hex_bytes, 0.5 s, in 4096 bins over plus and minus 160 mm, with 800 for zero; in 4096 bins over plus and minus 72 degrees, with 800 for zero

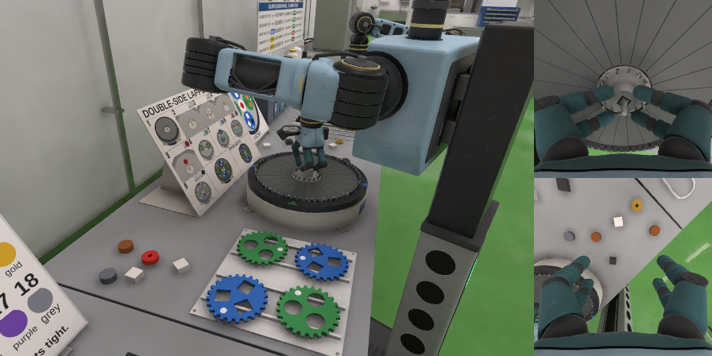R 297 286 1166, 0 100 0, 94 0 34, 87, tips 19 -51 131, 19 53 131, -19 52 131, -19 -53 131. L 122 424 850, -1 100 1, -25 -1 97, 20, tips 19 18 109, 19 -18 108, -19 -18 109, -19 19 109. Base. Camera 503, 1 47 88, 100 -3 0

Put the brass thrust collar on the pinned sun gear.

8FC8649937FA804835A688009036F98006FD7028007057028008FB7028BE7D161C800800800CC78007F37FC8008117FF8008008008007F2802800800800
